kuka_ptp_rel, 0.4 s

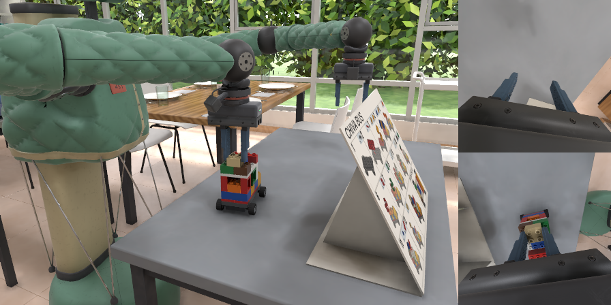R joints 112 65 -110 120 -82 86 -36, 650 -344 884, 0 0 -100, -100 2 0, 30. L joints 98 30 -92 82 -84 93 -40, 896 102 927, 1 0 -100, 100 -4 1, 67. Torso joints 495. Base. Camera 874 -1083 1154, -29 90 -32, 95 30 -2

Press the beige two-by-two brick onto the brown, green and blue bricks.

R: PTP_REL {A1 1.30, A2 -0.16, A3 -1.11, A4 -0.09, A5 0.55, A6 -0.20, A7 -0.16}
R: GRIP(20.3)
